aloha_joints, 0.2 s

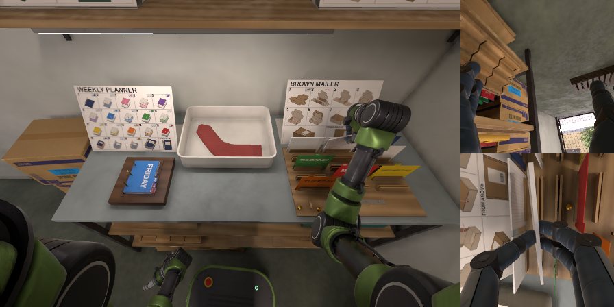R joints 16 27 118 8 -91 152, 618 -389 1012, 24 -27 -93, -96 -18 -19, 0, tips 0 -8 144, 12 7 146, -12 7 146. L joints 2 -22 69 -42 -88 -1, 159 365 461, 9 49 -87, -89 43 16, 126, tips 0 75 145, 12 -74 147, -12 -74 147. Torso joints 524. Base. Head 6 53. Camera 107 7 1522, 60 6 -80, 10 -100 0
[0.028, -0.379, 1.200, -0.736, -1.540, -0.022, 1.00, 0.000, 0.075, 0.145, 0.012, -0.074, 0.147, -0.012, -0.074, 0.147, 0.282, 0.473, 2.055, 0.136, -1.595, 2.653, 0.00, 0.000, -0.008, 0.144, 0.012, 0.007, 0.146, -0.012, 0.007, 0.146, 0.524, 0.000, 0.000, 0.000, 0.099, 0.919]

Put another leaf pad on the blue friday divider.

[0.028, -0.378, 1.199, -0.736, -1.539, -0.022, 1.00, 0.000, 0.075, 0.145, 0.012, -0.074, 0.147, -0.012, -0.074, 0.147, 0.112, 0.293, 2.310, -0.022, -1.452, 2.551, 0.00, 0.000, 0.014, 0.132, 0.012, -0.010, 0.138, -0.012, -0.011, 0.137, 0.524, 0.000, 0.000, 0.000, 0.097, 0.919]
